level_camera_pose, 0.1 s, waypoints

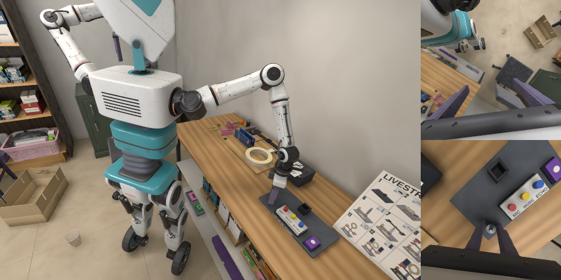R 325 685 565, 0 100 0, -38 0 -93, 34. L -436 248 1127, 0 100 0, -94 0 35, 128. Base. Camera 720, 3 56 83, 100 -6 0
R581671391500600500462500407034 L391562532500600500406500535128 B500500500

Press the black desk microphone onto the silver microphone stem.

R581669391500600500463500407034
